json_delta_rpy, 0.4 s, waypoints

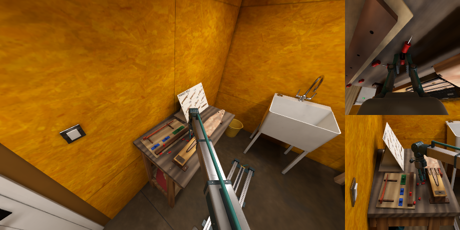R 641 539 18, -19 -17 -97, 66 -75 0, 13. Base. Camera 20 226 788, 60 51 -62, 65 -76 0

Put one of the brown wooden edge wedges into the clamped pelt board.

{"arm": {"position": {"x": 1.8, "y": 4.2, "z": 22.5}, "rotation": {"roll": 0.0, "pitch": 0.0, "yaw": -1.0}, "grip": 0.00}}
